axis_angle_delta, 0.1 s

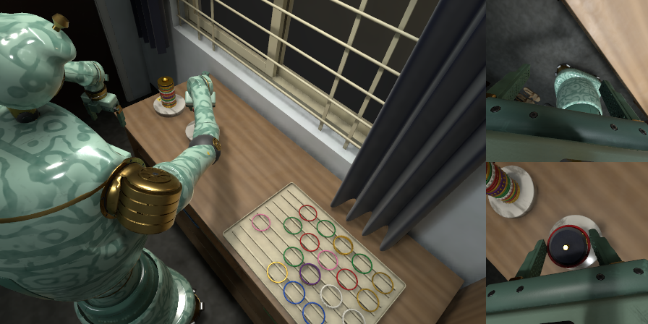R 663 18 148, 40 28 -87, 50 -87 -5, 67. L 423 280 165, 1 0 -100, 17 -98 0, 110. Base. Camera -132 -501 980, 58 23 -78, 42 -90 5

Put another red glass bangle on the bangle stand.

right position: -0.1 -0.1 0.1; rotation: 0.37 -0.91 -0.20 2.6; gripper: 6.4
left position: 0.0 0.0 0.0
base: 0.0 0.0 0.0
